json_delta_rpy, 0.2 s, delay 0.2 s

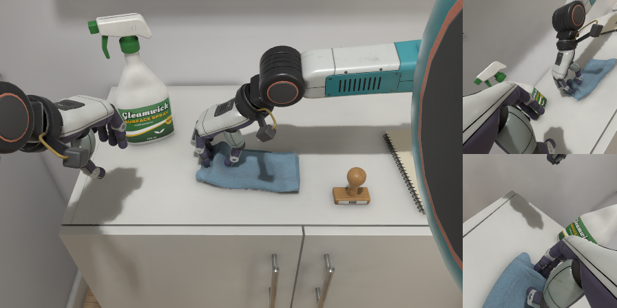R 578 -197 24, 1 1 -100, 83 56 2, 27, tips 15 28 121, 21 69 123, 4 70 123, -13 71 120, -27 73 108. L 601 -6 157, 6 -13 -99, -43 89 -14, 42, tips 15 -19 122, 21 -76 123, 4 -77 123, -12 -77 119, -27 -79 107. Camera 161 149 589, 52 -47 -71, -69 -72 -3

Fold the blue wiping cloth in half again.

{"right": {"position": {"x": 0.4, "y": -0.2, "z": -0.8}, "grip": 0.24, "thumb": {"thumb_x": -0.1, "thumb_y": 5.5, "thumb_z": -0.1}, "index": {"index_x": 0.0, "index_y": -6.7, "index_z": 0.5}, "middle": {"middle_x": 0.0, "middle_y": -4.2, "middle_z": -0.1}, "ring": {"ring_x": 0.0, "ring_y": -5.9, "ring_z": 0.0}, "little": {"little_x": 0.0, "little_y": -7.1, "little_z": 0.0}}, "left": {"grip": 0.46}}
